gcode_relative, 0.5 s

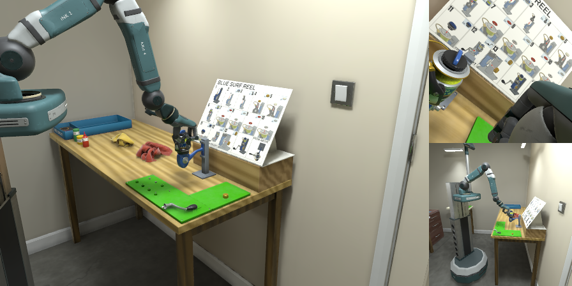R 541 214 996, 10 4 -99, 92 38 10, 0, tips 21 44 81, 17 47 124, 6 44 75. Base. Camera 419 -990 1391, 17 94 -30, 98 -18 0

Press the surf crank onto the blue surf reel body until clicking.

G91 G1 X-24.3 Y-93.3 Z-53.5 A-0.8 B1.8 C-9.6 S0.0
